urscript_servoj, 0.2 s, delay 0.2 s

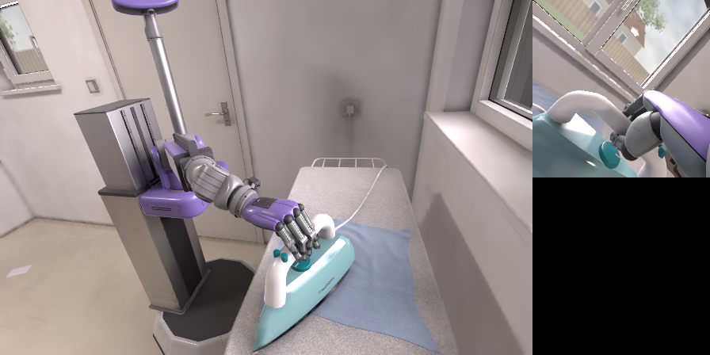R joints 46 98 19 46 -41 -49, 595 -395 996, 52 -15 -84, 81 -23 54, 5, tips 17 36 120, 24 60 122, 4 51 120, -12 52 118, -28 58 108. Torso joints 533. Camera 670 -768 1337, -31 84 -44, 95 29 -12
servoj([0.7976, 1.7132, 0.019, 0.8010, -0.7099, -0.8559])
rq_move(242)
set_thumb([0.017, 0.036, 0.120])
set_index([0.024, 0.060, 0.122])
set_middle([0.004, 0.051, 0.120])
set_ring([-0.012, 0.052, 0.118])
set_little([-0.028, 0.058, 0.108])
set_torso([0.533])

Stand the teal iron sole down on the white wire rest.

servoj([0.7961, 1.7278, 0.019, 0.7810, -0.7187, -0.8380])
rq_move(255)
set_thumb([0.020, 0.074, 0.097])
set_index([0.020, 0.038, 0.114])
set_middle([0.004, 0.045, 0.117])
set_ring([-0.011, 0.050, 0.117])
set_little([-0.026, 0.057, 0.107])
